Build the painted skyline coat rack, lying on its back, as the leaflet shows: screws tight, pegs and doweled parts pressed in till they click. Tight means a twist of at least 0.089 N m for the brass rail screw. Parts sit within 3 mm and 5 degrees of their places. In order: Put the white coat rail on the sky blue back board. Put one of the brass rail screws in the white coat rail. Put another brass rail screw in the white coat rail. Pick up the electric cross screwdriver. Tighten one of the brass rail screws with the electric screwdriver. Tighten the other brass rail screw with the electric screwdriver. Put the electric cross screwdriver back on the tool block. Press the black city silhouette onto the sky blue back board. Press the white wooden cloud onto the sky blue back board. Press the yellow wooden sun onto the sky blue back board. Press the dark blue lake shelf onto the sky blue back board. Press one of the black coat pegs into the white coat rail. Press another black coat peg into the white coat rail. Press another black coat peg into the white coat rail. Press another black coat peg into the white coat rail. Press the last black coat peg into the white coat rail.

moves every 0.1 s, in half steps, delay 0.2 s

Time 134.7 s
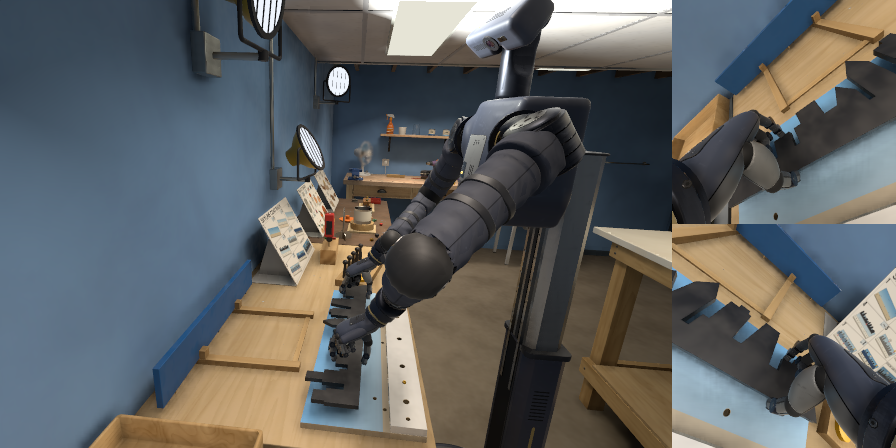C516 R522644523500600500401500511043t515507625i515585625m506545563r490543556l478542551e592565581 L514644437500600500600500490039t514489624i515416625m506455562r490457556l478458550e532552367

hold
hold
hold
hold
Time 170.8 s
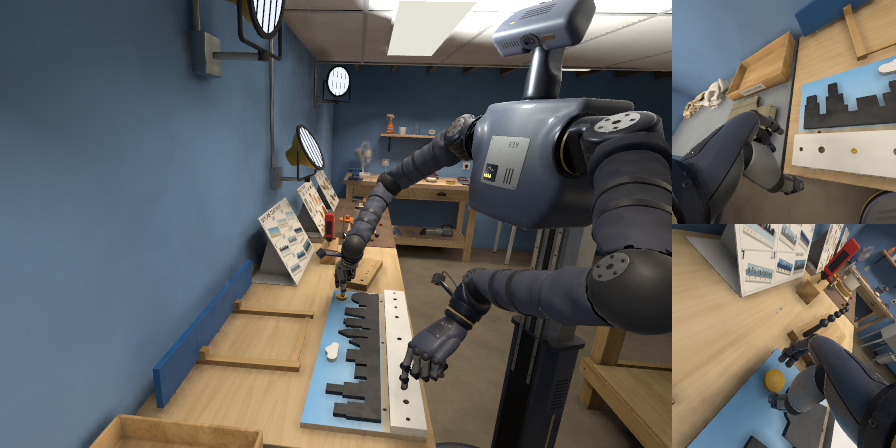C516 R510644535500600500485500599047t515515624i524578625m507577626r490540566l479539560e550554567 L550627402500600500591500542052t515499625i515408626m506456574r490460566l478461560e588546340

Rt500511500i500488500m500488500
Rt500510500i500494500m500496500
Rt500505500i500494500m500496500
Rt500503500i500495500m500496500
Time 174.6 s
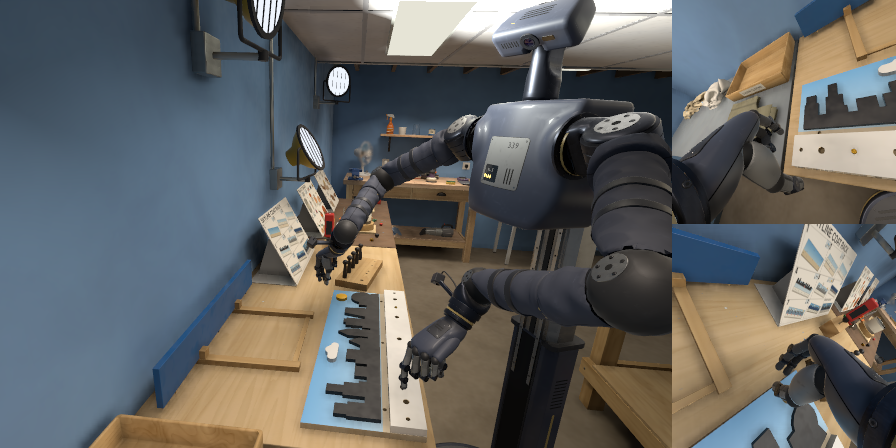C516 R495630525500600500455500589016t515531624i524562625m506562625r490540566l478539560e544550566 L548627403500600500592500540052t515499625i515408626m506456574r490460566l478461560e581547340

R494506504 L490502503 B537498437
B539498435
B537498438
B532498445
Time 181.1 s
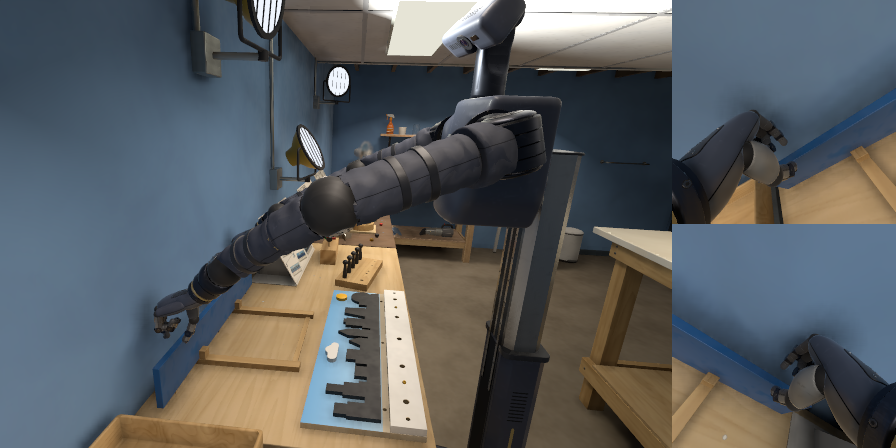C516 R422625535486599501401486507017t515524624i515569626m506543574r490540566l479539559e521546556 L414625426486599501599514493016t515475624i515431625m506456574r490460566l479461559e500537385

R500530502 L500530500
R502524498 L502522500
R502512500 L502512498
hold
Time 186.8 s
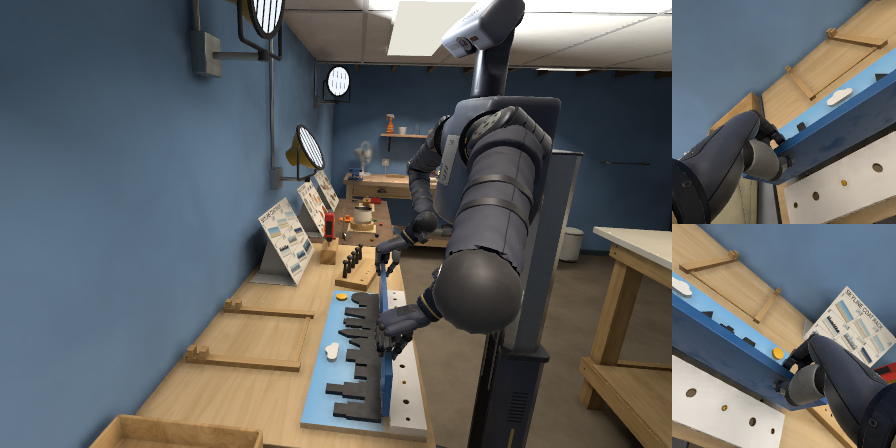C516 R544624525488599501401488510002t515534624i516557625m506545563r490543556l478542551e582543595 L533624416488599501599512490001t515464624i516441625m507455563r490458556l478458551e542549341

hold
hold
R500514498500500498500 L498514500
R502526496 L500526498500502498500
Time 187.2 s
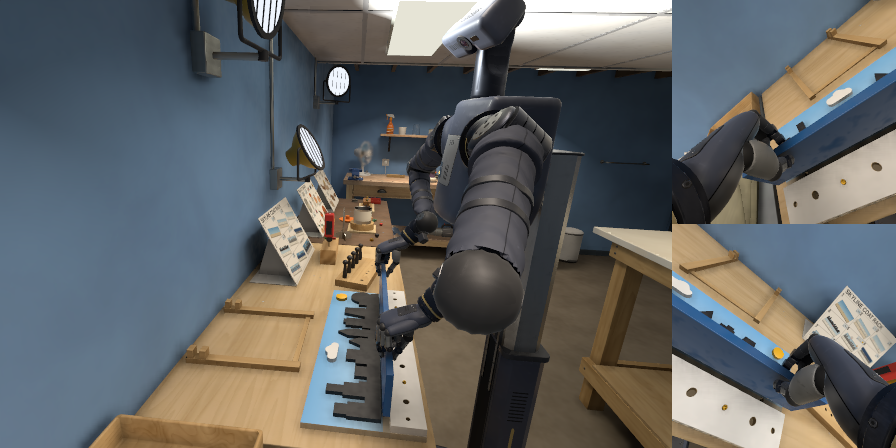C516 R544624525488599501401488510002t515534624i516557625m506545563r490543556l478542551e582543595 L534624416488599501599512490001t515464624i516441625m507455563r490458556l478458551e542549341

R502530496 L500528498
R502524498 L500524500
R500518500 L502520502
R500512500 L500514502
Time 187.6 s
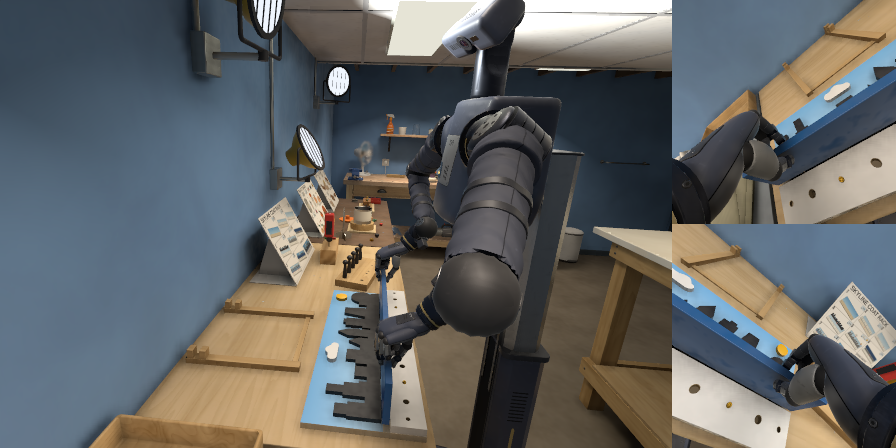C516 R545629525489599501401489510002t515534624i516557625m506545563r490543556l478542551e581546593 L534629415489599501599511490001t515464624i516441625m507455563r490458556l478458551e542550342

R500506498 L500506500
R500502498
hold
hold
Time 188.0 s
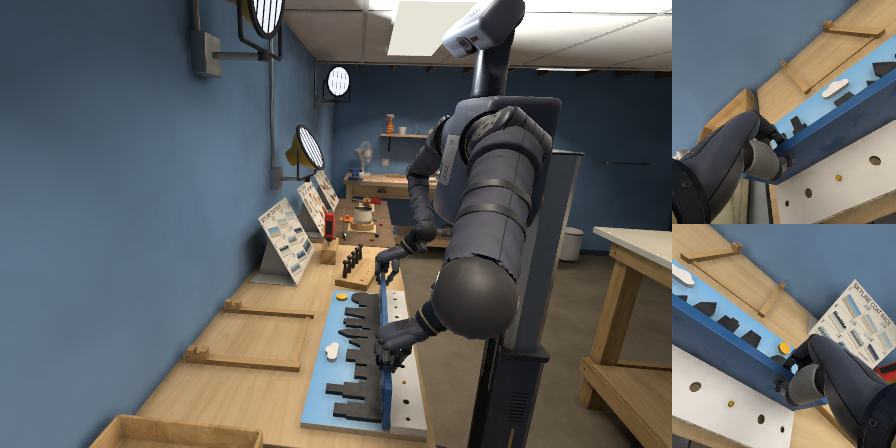C516 R545631525489599501401489510002t515534624i516557626m506545563r490543556l478542551e581547593 L534632415489599501599511490001t515464624i516441625m507455563r490458556l478458551e543551343

hold
R500504500 L500504502
R500510500 L500510502
R500512498 L500510500
R500512498 L498512500
hold
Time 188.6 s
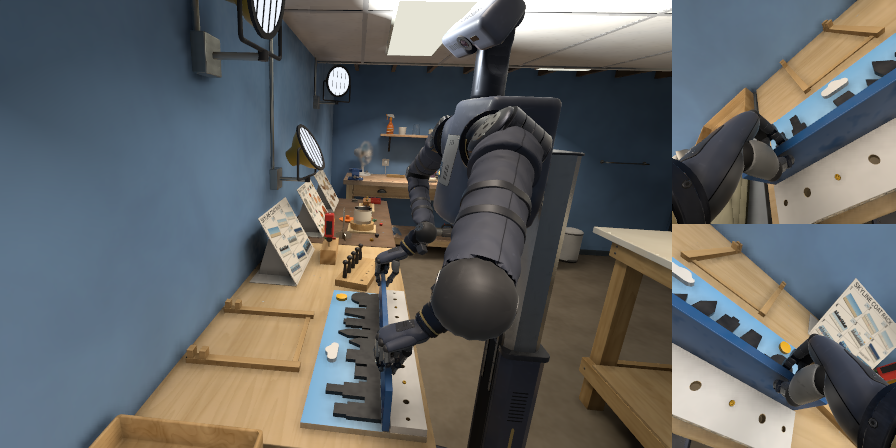C516 R545633525488599501401488510002t515535624i516557625m506545563r490543556l478542551e581548592 L534633415489599501599511490001t515464624i516441625m507455563r490458556l478458551e543552343

R498510500 L498510502
hold
hold
R500506500t503520493i504478491 L498506500t504480492i504520491
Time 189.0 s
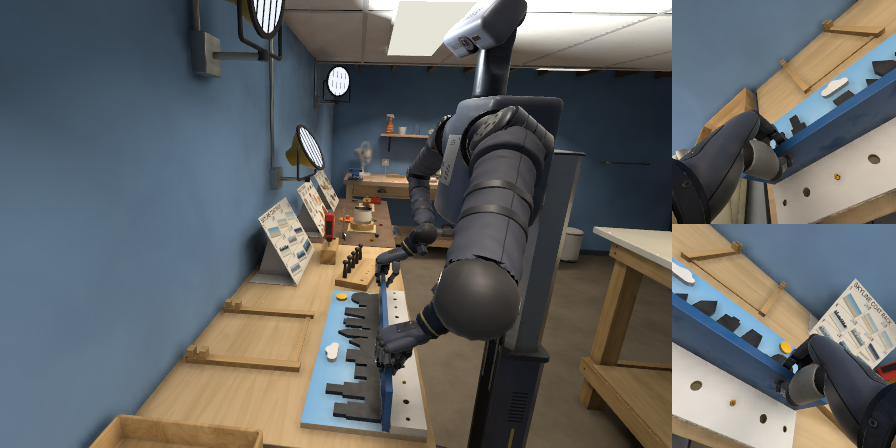C516 R545633525488599501401488510001t515535623i516557625m506545563r490543556l478542551e581548592 L534633415488599501599512490001t515464623i516441625m507455563r490458556l478458551e543552343

R500500500t501500500i500499500 L500500500t500501500i500501500
Rt500499500i500501500 L500500502t500501500i500499500
R500498500t500498500i500502500 L500498502t499502500i499498500e492498503
R502480500t500497499i500503499 L500478500t500502500i499497500
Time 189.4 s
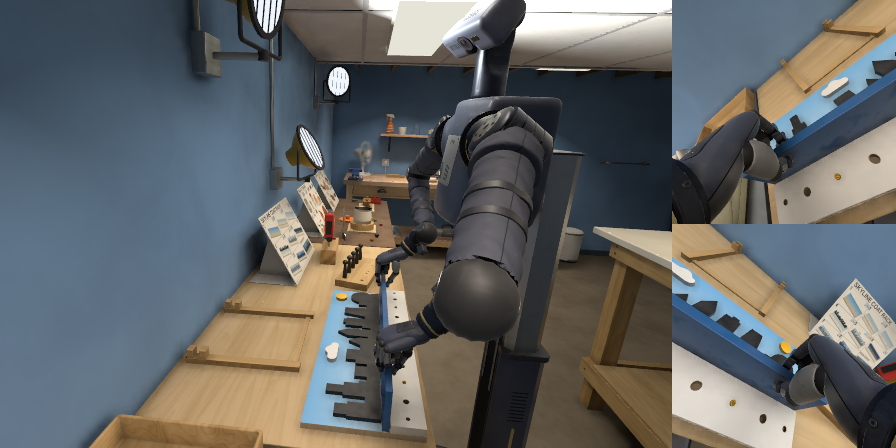C516 R545633525489599501401489510005t515532624i516559626m506545563r490543556l478542551e581548592 L534633415489599501599511490004t514466624i516440625m507455563r490458556l478458551e543552343

R500458500t500493500i499508499m500500502r500499502l500499501e497478510 L500458500t500508500i499492500m500500502r500501502l500501501
R500454500t500491500i499512499m500500504r500496504l501497503 L500454498t501512500i499491500m500503504r500503503l500500503
R500460500t500493501i499509500m500500505r500499505l500499504 L500462498t501509500i500494500m500500505r500502506l500501504
R500478502i500504500m500497506r500499503l500499503 L500478500t501504500m500500506r500501504l501503504
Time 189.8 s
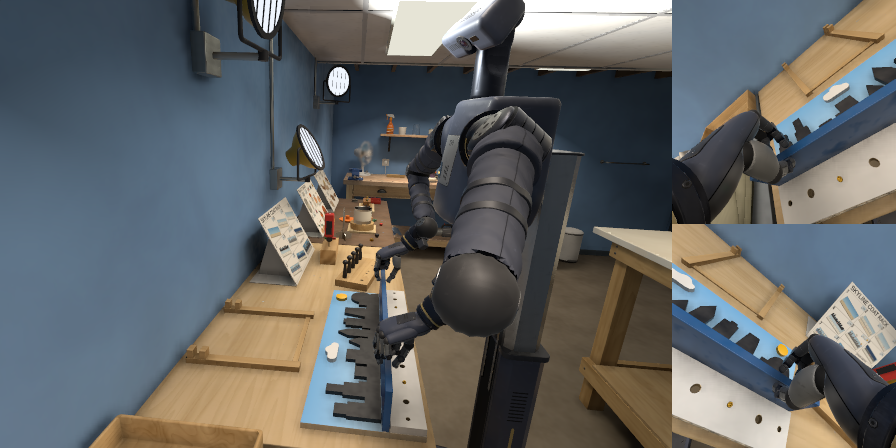C516 R545626525489599501401489510014t514526624i515567625m506545565r490542558l478540552e581544594 L534626416489599501599511490014t514473624i515432625m507456565r490459558l478459552e543549341

Rt500499500m500499506r500501505l500500502 L500492500m500500506r500500503l501502505
R500500500i500499500m500500505l500500503 Lm500500506r500500502
Rt501501500 Lm500500502r500500502
Rm500500501r500499501l501500501 Lm499500502r500500502l500500502
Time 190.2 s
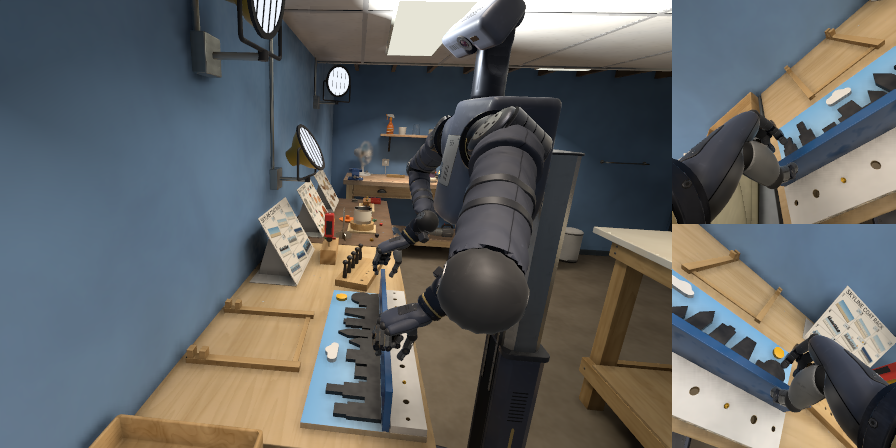C516 R545623525489599501401489510019t514523624i515571625m506543572r490541563l478540556e582543595 L534623415489599501599511490019t515477624i516430625m507457572r490460562l479461558e543548340

R500500500t500496501i500505501m500499505r500499501l501499500 Lr500500502
Rt500486502i502515502m499503521l501499500 Lr500500502
Rt500474501i504526501m498523543r500499501l500499501
Rt500470498i505525499m498552546r500500501l500500502 Lr500500501
Rt500477497i506520497m501554530r500500501
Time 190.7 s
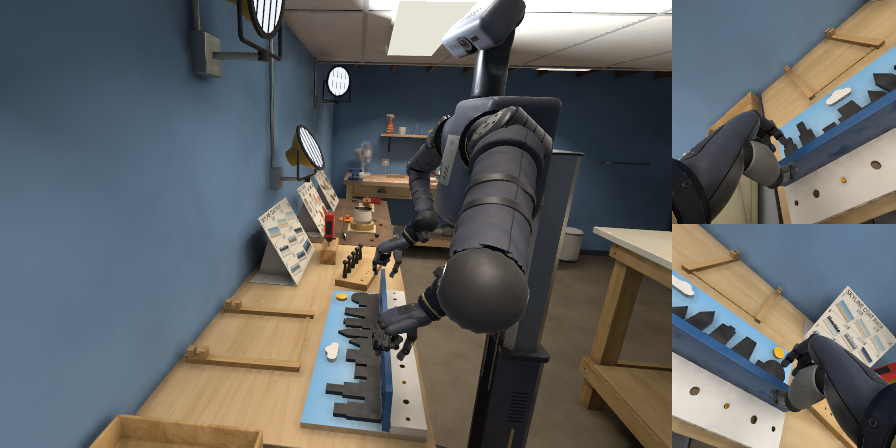C516 R545623525489599501401489510032t515515626i516581627m506543586r490540565l479539557e582543595 L534623415489599501599511490019t515477624i516430625m506457574r490460565l478461560e543548340

Ri505511497m502541509
Rm502520500
Ri502501500
R500498502t500504501i501493501m500495500 L498498498
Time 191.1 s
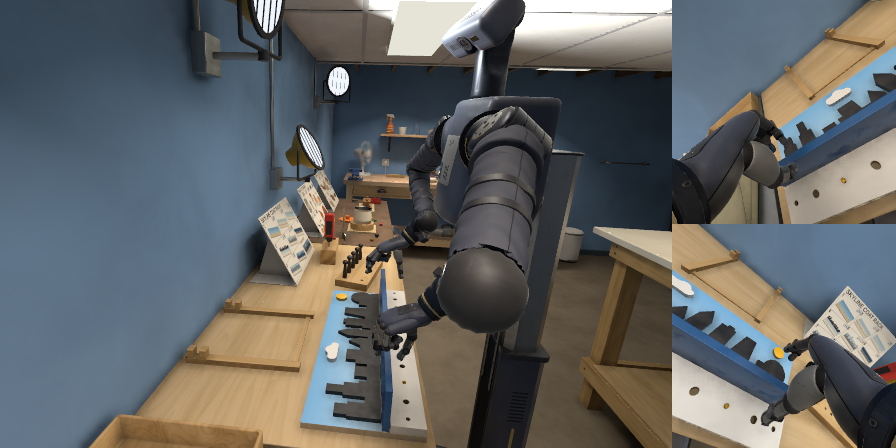C516 R545623525489599501401489510096t515488623i523605624m506601626r490540566l478539559e582543595 L534623415489599501599511490019t515477624i516430625m506457574r490460566l478461560e543548340

R497496520500502498500t500512502i500484502m500488500 L484488493502498506500
R491494538500504498500t500516501m500488500 L467478484501494512500
R487492547498506498500t500513500i500489500m500488500 L440478472501494510500e499458480
R481490549498508498500t500510500i500490500m500488500 L412480464500494504500
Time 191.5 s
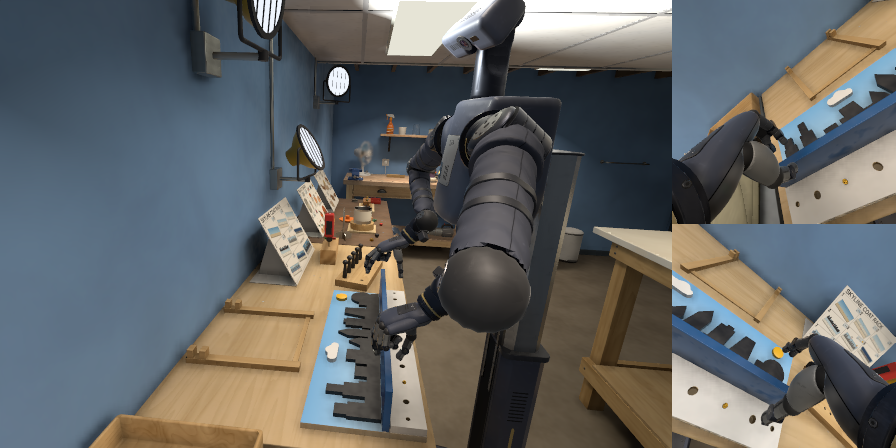C516 R545622527489599502401489511091t515492624i524598626m506599625r490540566l478539559e582541595 L533622415487599501599513490019t515477624i516430625m506457574r490460566l478461560e544547339

R473486546500510496500t500513500i500490500m500488500 L395482457500492500500
R467484542500512496500t500514500i500489500m500488500 L387484450500490496500
R461484537498514496500t500511500i500489500m500488500 L385482448500488494500
R458486533498516496500t500508500i500495500m500495500 L387482448500488494500e495456492
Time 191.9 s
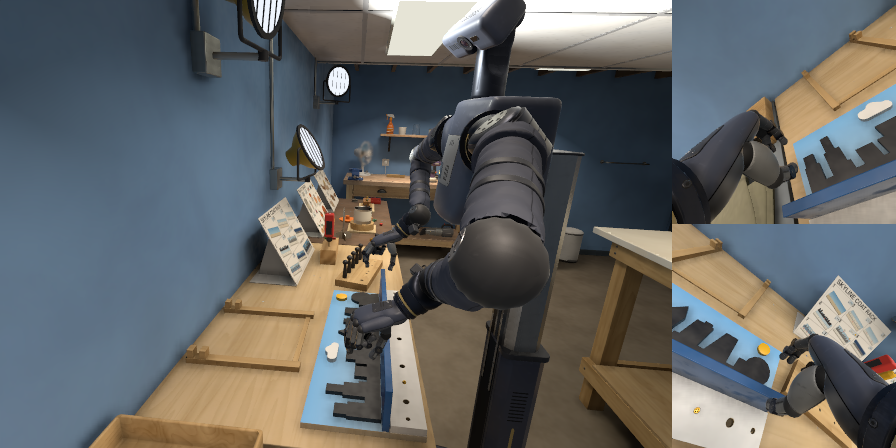C516 R540620538492600502402492518056t515511625i523582626m506583625r490540566l478539559e585529599 L512617406483599501599517496019t515477624i516430625m506457574r490460566l478461560e545533333

R458490527500518496500t500502500i500495500m500495500 L397484453500488496500e488466497
R460492523500520496500t500503500 L411486460500488496500
R464494522498520496500t501505499i500494499m500495499 L436490472500492496500
R466496522500518498500t500502500i500499500m500499500 L459492481498496498500
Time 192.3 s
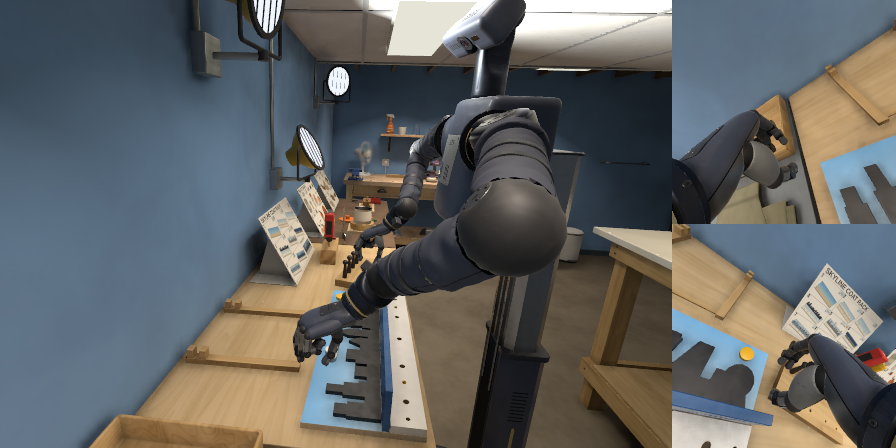C516 R531617545495600501405495530038t515520625i524573626m506574625r490540566l478539559e584527600 L489614395488599500599512506019t515477624i516430625m506457574r490460566l478461560e543526332

R468500522500518498500i500501500 L481496491
R470502522500520500500 L494498498500498502500
R470502524500520500500t500499500
R472504528500518500500
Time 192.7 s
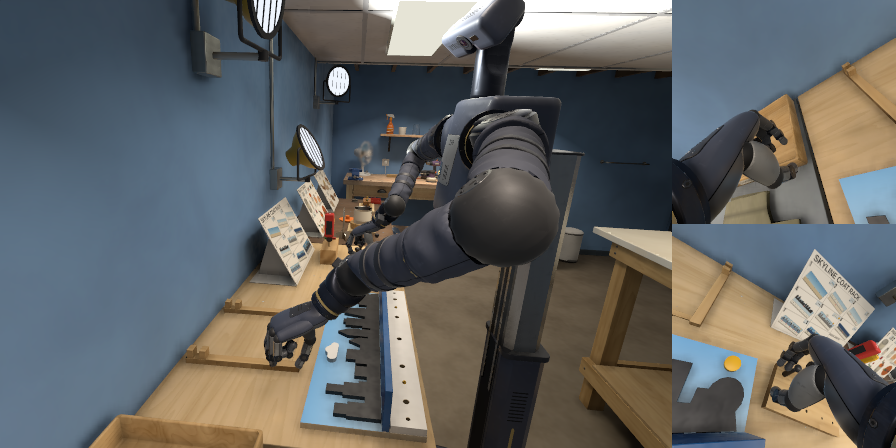C516 R524617549498600501410497544034t515522624i524571626m506572625r490540566l478539559e581528599 L481612392489599499599511509019t515477624i516430625m506457574r490460566l478461560e542525332

R473508536500518500500
R475512540500518500500
R481512547500514500500
R488514551
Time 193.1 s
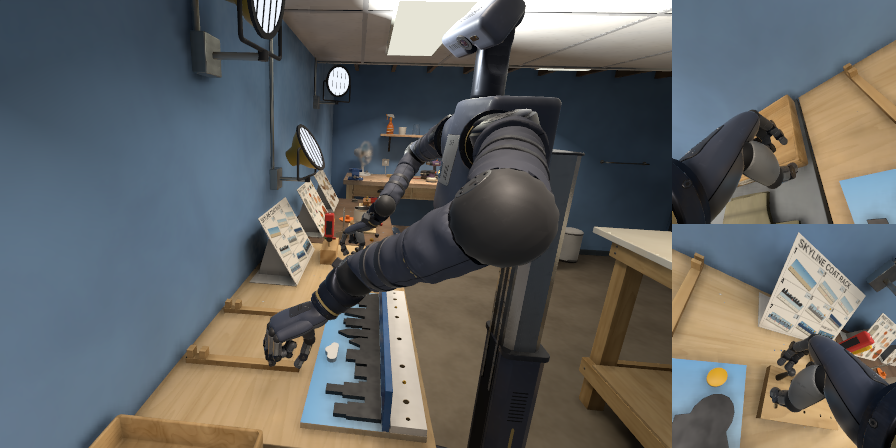C516 R518618556498600501417498556035t515522624i524572626m506572625r490540566l478539559e579529599 L481612392489599499599511509019t515477624i516430625m506457574r490460566l478461560e542525332

R496514554498500498500
R500516552498496496500
R497514544
R492512534500500500500
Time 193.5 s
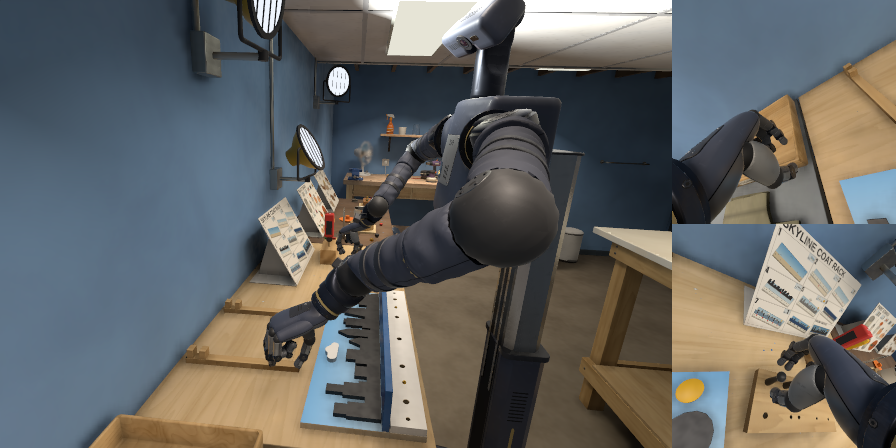C516 R515621567499600500419499559035t515522624i524572626m506572625r490540566l478539559e582526600 L481612392489599499599511509019t515477624i516430625m506457574r490460566l478461560e542525332

R493508520
hold
hold
R500500500
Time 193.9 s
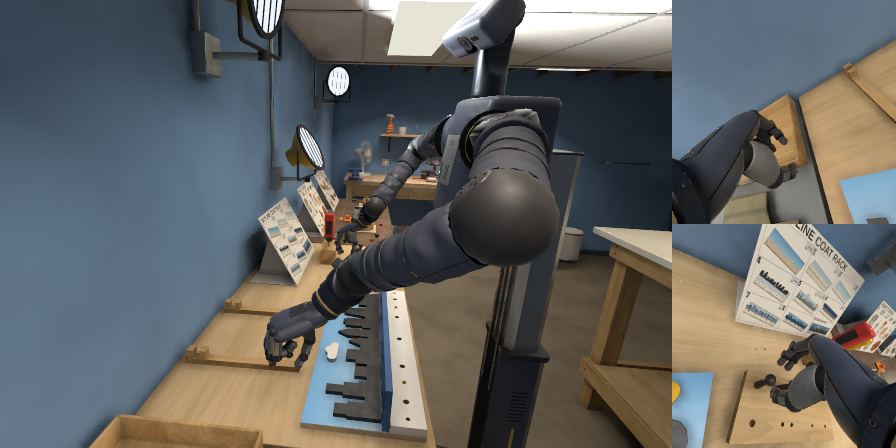C516 R514624574500600500419500559035t515522624i524572626m506572625r490540566l478539559e582525600 L481612392489599499599511509019t515477624i516430625m506457574r490460566l478461560e542525332

R500500500
hold
hold
R498512500
R498526500
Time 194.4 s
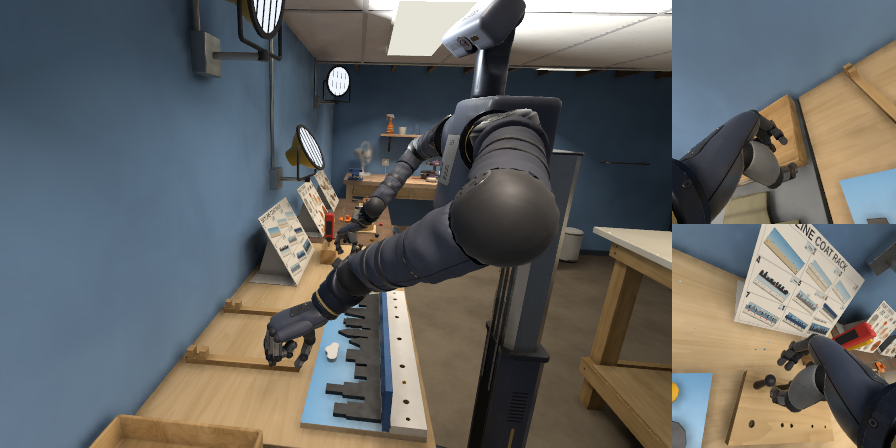C516 R514624574500600500419500559035t515522624i524572626m506572625r490540566l478539559e582525600 L481612392489599499599511509019t515477624i516430625m506457574r490460566l478461560e542525332

R498532500
R500530502
R500524500e486510497
R500520500
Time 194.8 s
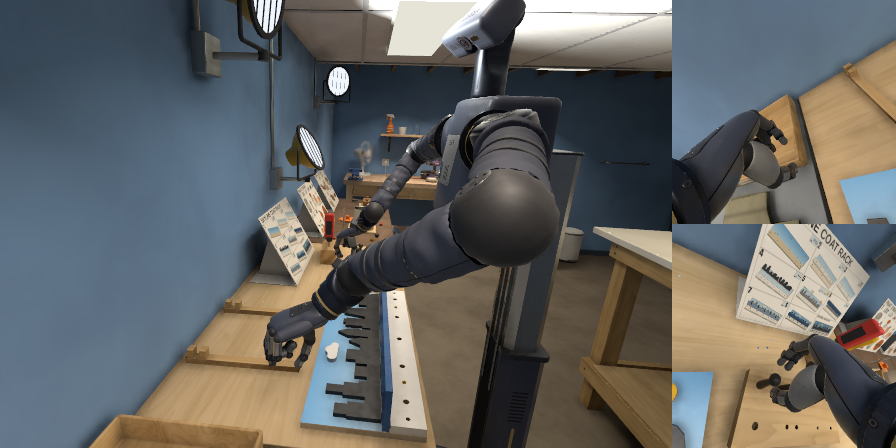C516 R514630574500600500419500559035t515522624i524572626m506572625r490540566l478539559e580529599 L481612392489599499599511509019t515477624i516430625m506457574r490460566l478461560e542525332

hold
R502504500
R502500500
Rt500505500i500494500m500495500
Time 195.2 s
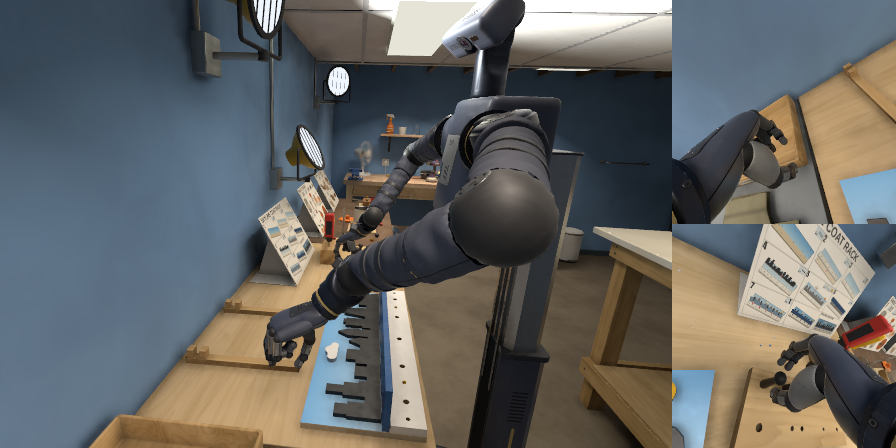C516 R513633574500600500419500559035t515522624i524572626m506572625r490540566l478539559e579530599 L481612392489599499599511509019t515477624i516430625m506457574r490460566l478461560e542525332

hold
Rt500505500i500494500m500495500
Rt500504500i500494500m500495500
Rt500504500i500494500m500495500
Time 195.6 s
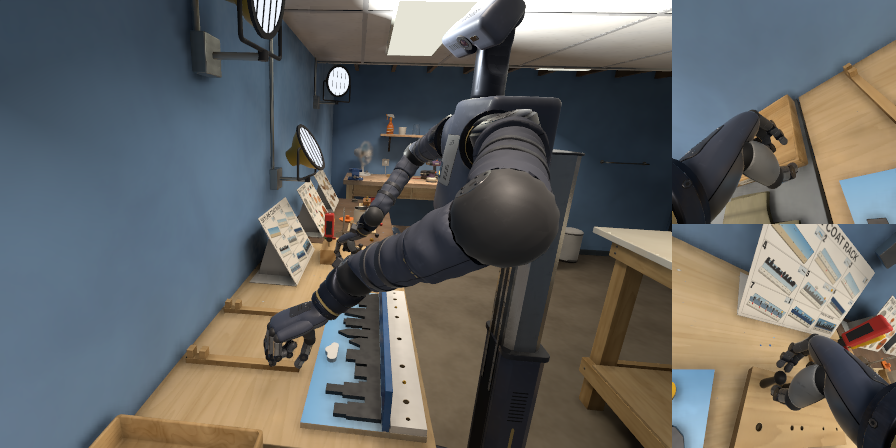C516 R514633574500600500419500559025t515526624i524566626m506567625r490540566l478539559e579530599 L481612392489599499599511509019t515477624i516430625m506457574r490460566l478461560e542525332

Rt500504500i500494500m500495500
Rt500504500i500493500m500495500
Rt500499500i500495500m500497500
Rt500507498i499496498m500497498
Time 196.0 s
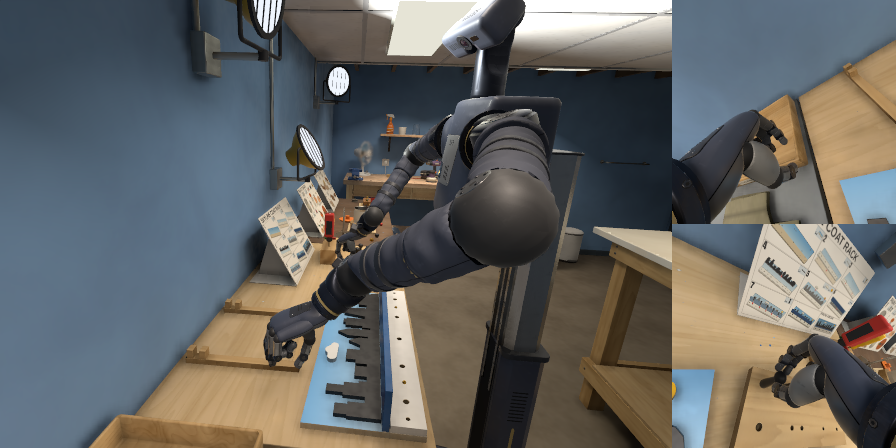C516 R514633574500600500419500559017t515529625i524560626m506562626r490540566l478539559e579530599 L481612392489599499599511509019t515477624i516430625m506457574r490460566l478461560e542525332

Rt501514496i499495497m500495497r500500497l501501498
Rt502520494i499494497m500494497
Ri499493497r500500497l501500497
Ri498491497m499492497r500500497l500500498
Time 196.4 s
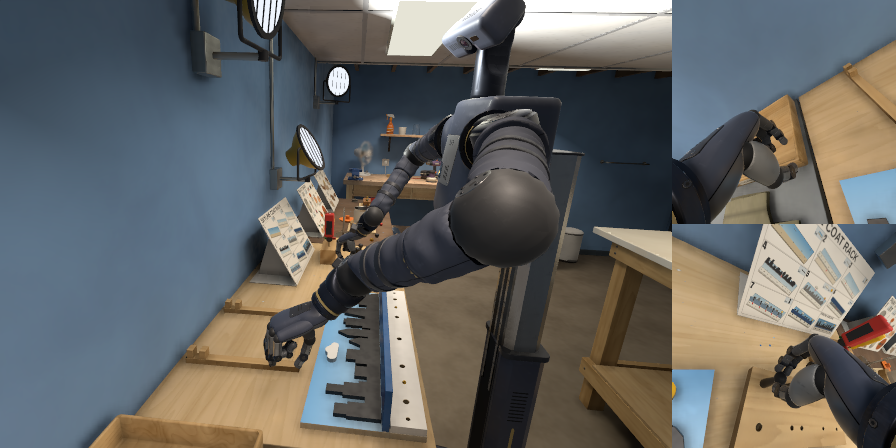C516 R514633574500600500419500559014t515530624i524559625m506561625r490540564l479540558e579530599 L481612392489599499599511509019t515477624i516430625m506457574r490460566l478461560e542525332

Rr500500497l500500498
Rr500500497l500500498
hold
Rr500501497l500501498
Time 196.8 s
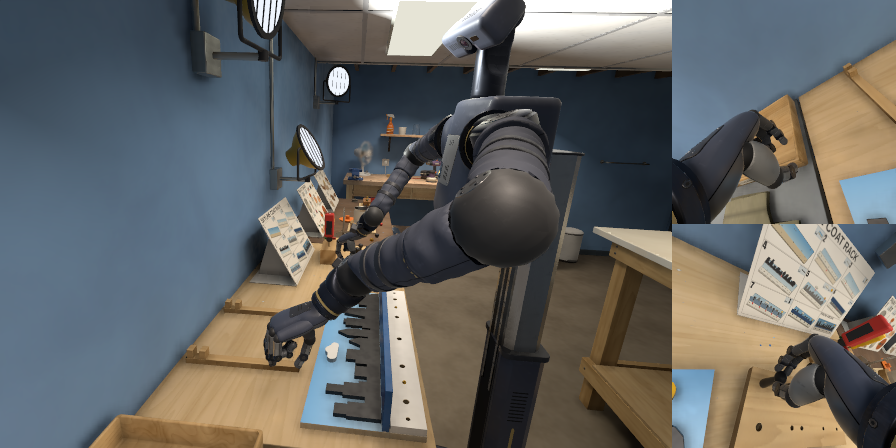C516 R514633574500600500419500559014t515531624i524559625m506561625r490540560l479540555e579530599 L481612392489599499599511509019t515477624i516430625m506457574r490460566l478461560e542525332

R500494500
R500484500r500501498l500501498
R500476500
R500472498r499501498l500501498
R503474486500494500500
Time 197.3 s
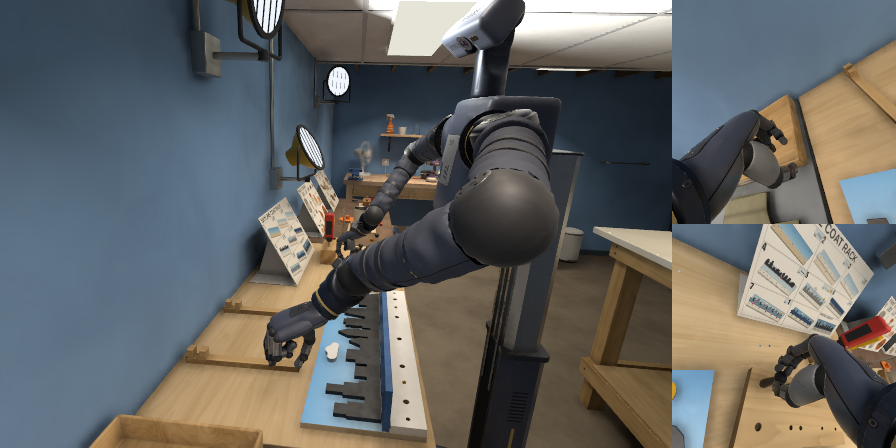C516 R514630574500600500419500559014t515531624i524559625m506561625r490541558l478541553e580528599 L481612392489599499599511509019t515477624i516430625m506457574r490460566l478461560e542525332

R504478464500482500500
R508480434500468502500r500502499
R515480405500454502500
R518480385502444504500
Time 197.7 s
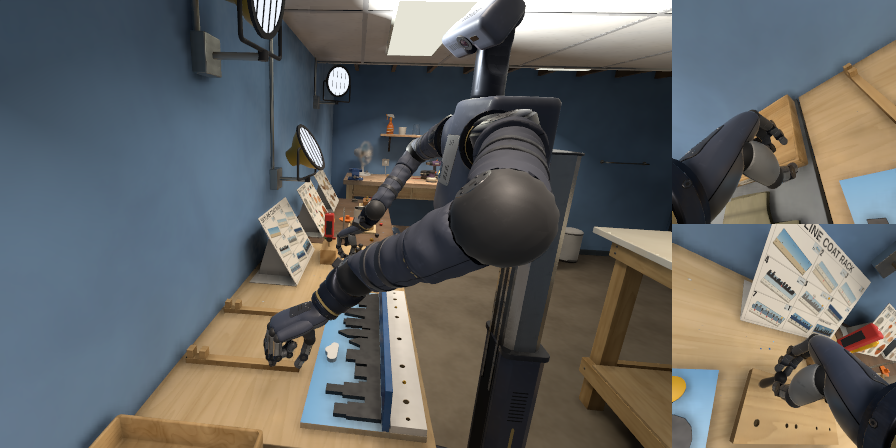C516 R514625568499600500414499551014t515531624i524559625m506561625r490542556l478542551e581526600 L481612392489599499599511509019t515477624i516430625m506457574r490460566l478461560e542525332

R519480375502440506500
R517480371499438508500
R517478373499438508500e473526490
R517476373497438510500
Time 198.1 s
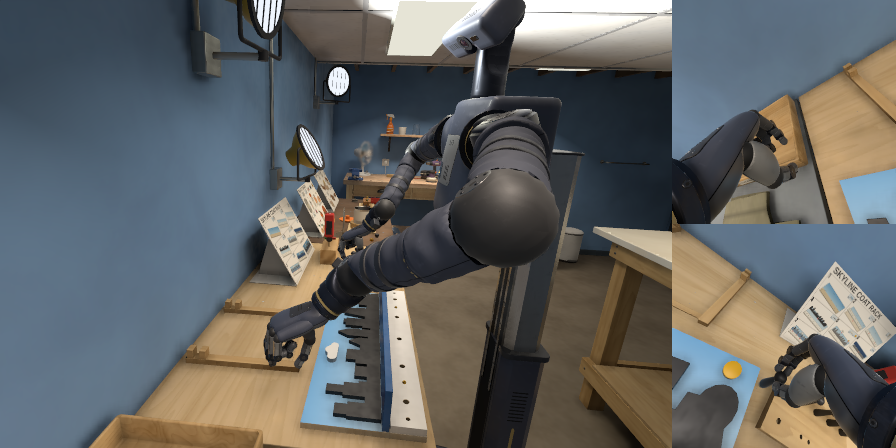C516 R518621543496600501401496511014t515531624i524559625m506561625r490543556l478542551e579531598 L481612392489599499599511509019t515477624i516430625m506457574r490460566l478461560e542525332

R515472373495438512500
R517472375495438514500
R518468377493440516500
R520466377489440513500e451530479
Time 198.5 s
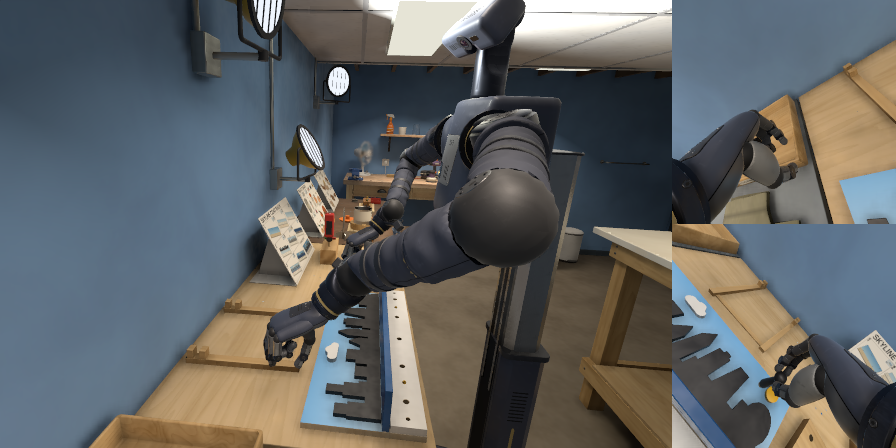C516 R521615515488599496407487465014t515531624i524559625m506561625r490543556l478542551e572538595 L481612392489599499599511509019t515477624i516430625m506457574r490460566l478461560e542525332

R524466379487440511500e440526474
R526466382487442511500e432526467
R532466382485442511500e425524459
R538468382485444509500e415522450
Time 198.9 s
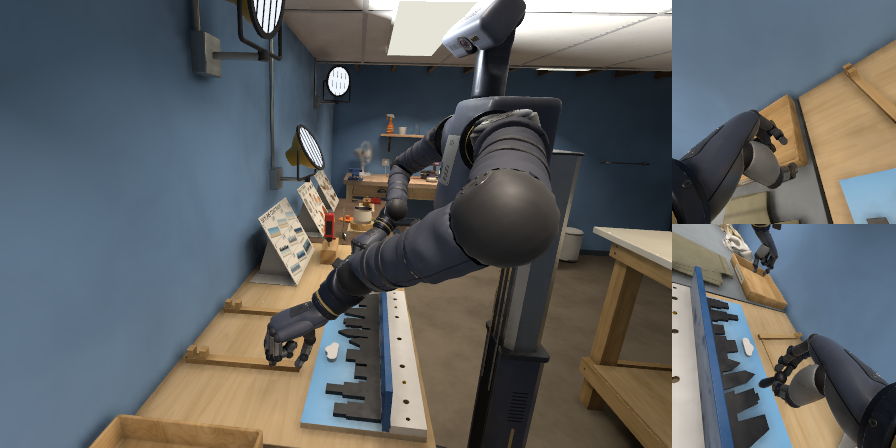C516 R526608488483597482434475429014t515531624i524559625m506561625r490543556l478542551e560545589 L481612392489599499599511509019t515477624i516430625m506457574r490460566l478461560e542525332

R544474383488448505500e406522435
R548482383490454501500e399522417
R550494383496458500500
R548510381504466498500
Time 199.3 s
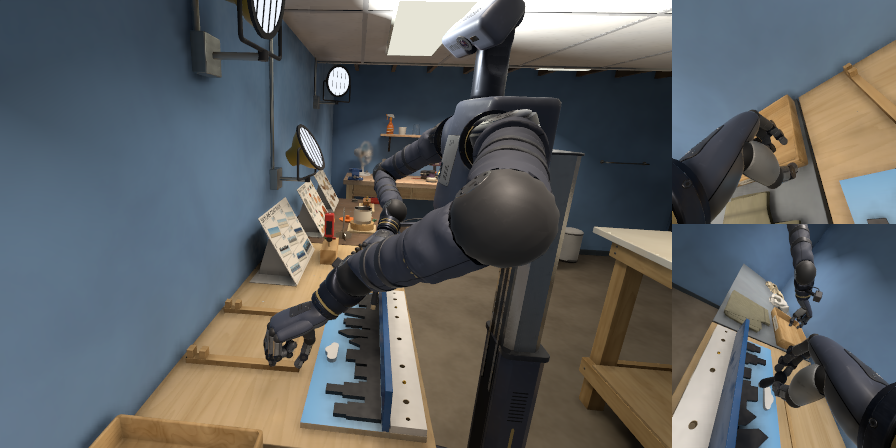C516 R535601461488593466469464412014t515531624i524559625m506561625r490543556l478542551e539550575 L481612392489599499599511509019t515477624i516430625m506457574r490460566l478461560e542525332

R540526378514474497500
R528540380522484498500
R512554381528492498500e442504324
R498560388530498496500e461496331
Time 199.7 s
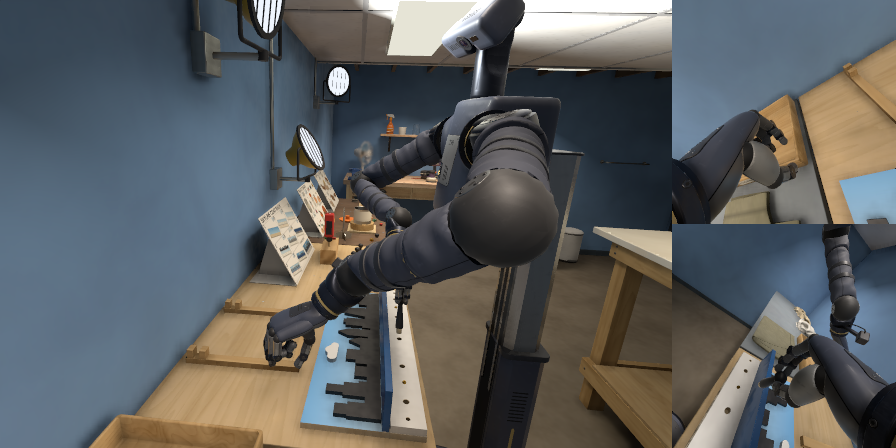C516 R545605435497596471490471405014t515531624i524559625m506561625r490543556l478542551e520555543 L481612392489599499599511509019t515477624i516430625m506457574r490460566l478461560e542525332

R485556401530502496500e494510359
R481544425524504498500e519528403
R485530453516502499500e526530442
R492518475508502501500e522526471
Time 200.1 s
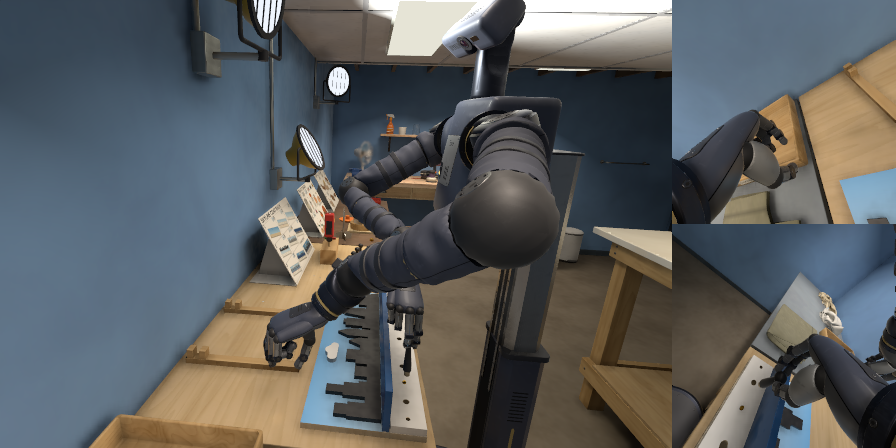C516 R544618413500600493490493401014t515531624i524559625m506561625r490543556l478542551e517557512 L481612391489599499599511509019t515477624i516430625m506457574r490460566l478461560e542525332

R495508492504502500500e517522491
R498502498e514518501
Re512516505 L500500500
hold
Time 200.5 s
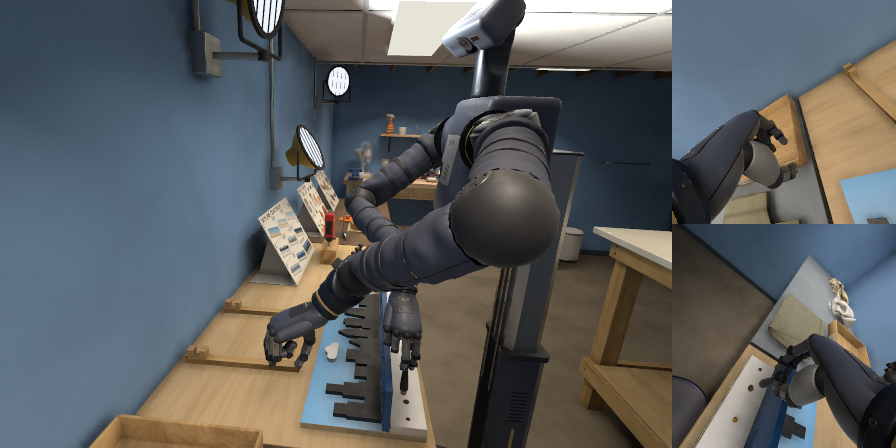C516 R542622408500600500489500401014t515531624i524559625m506561625r490543556l478542551e521562509 L481612392489599499599511509019t515477624i516430625m506457574r490460566l478461560e542525332

R500500500
hold
hold
R510512507498500500500e521526513
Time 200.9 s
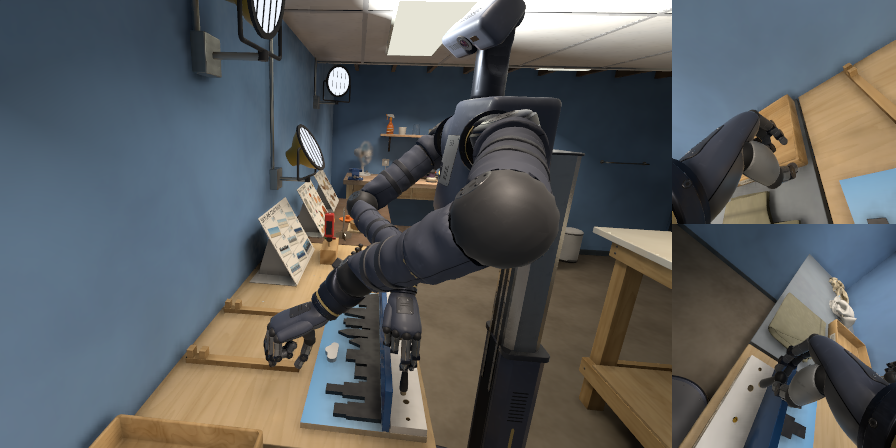C516 R542622408500600500489500401014t515531624i524559625m506561625r490543556l478542551e522563509 L481612392489599499599511509019t515477624i516430625m506457574r490460566l478461560e542525332

R515526513496500500500e538546525
R515530513e537542523
R510526507e529528512
R504522502e524520508
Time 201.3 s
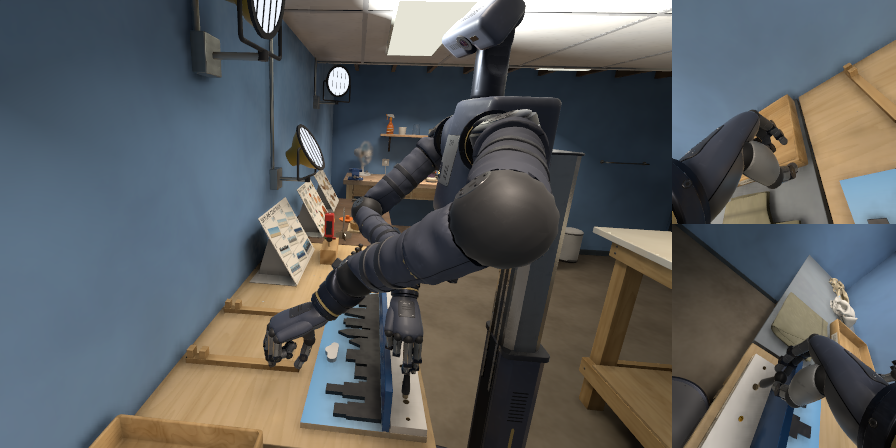C516 R544626410500600498489498401014t515531624i524559625m506561625r490543556l478542551e528570513 L481612392489599499599511509019t515477624i516430625m506457574r490460566l478461560e542525332

R500516500e518518505
Re516516505
R500504500
hold
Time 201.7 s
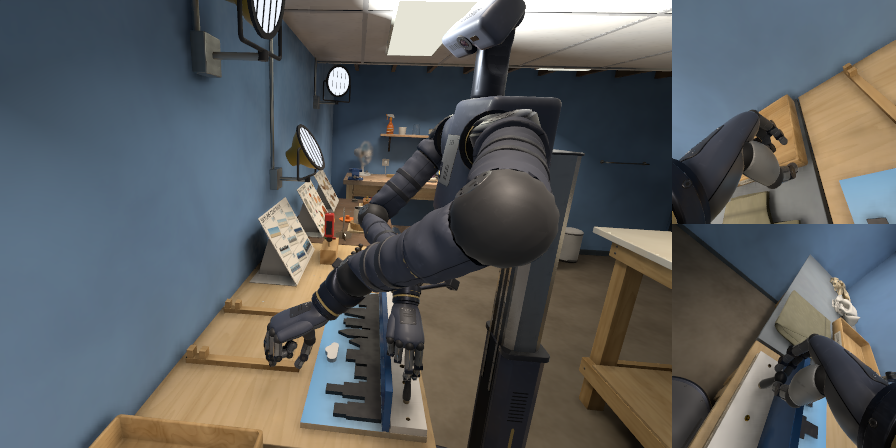C516 R545629410500600498489498401014t515531624i524559625m506561625r490543556l478542551e532574514 L481612391489599499599511509019t515477624i516430625m506457574r490460566l478461560e542525332

hold
R500508502t501521493i498489496m500491496e514512505
R500516502t503531487i497483493m500486493r500500501e522518505
R500520502500500500500t503533485i497482492m500485492e522518505
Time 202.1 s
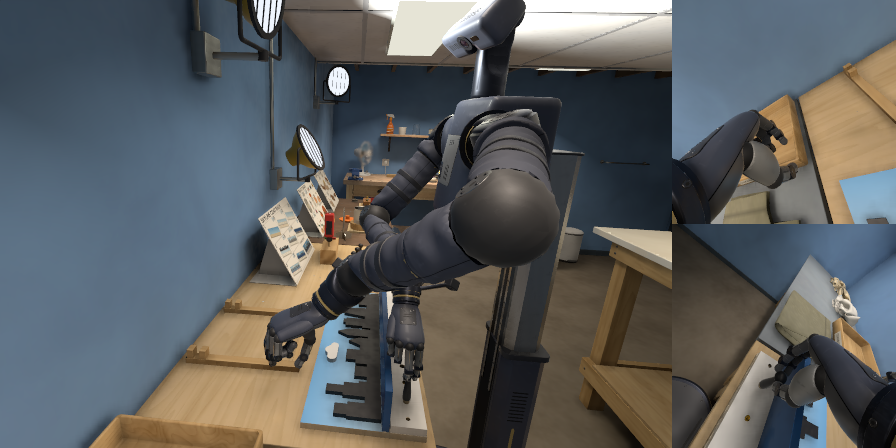C516 R545629410500600498489498401014t515531624i524559625m506561625r490543556l478542551e534575514 L481612392489599499599511509019t515477624i516430625m506457574r490460566l478461560e542525332

R498520502t504534485m499484493e520516503
R500522504t504533485e522514503
R498524504i495483493m499483492r500500499e522514503
R498524504m501481491e520514503
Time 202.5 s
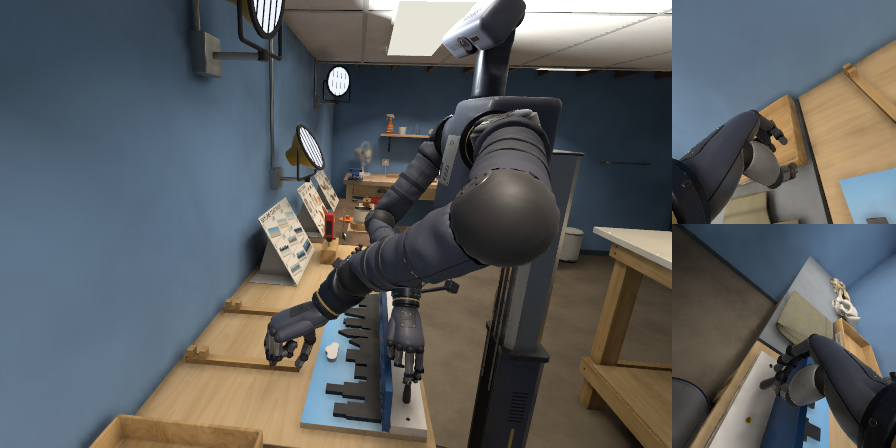C516 R545631409500600497489497401011t514534623i525557625m505562625r490543556l478542551e538578514 L481612392489599499599511509019t515477624i516430625m506457574r490460566l478461560e542525332

Re518514503
hold
Rm498482492
hold
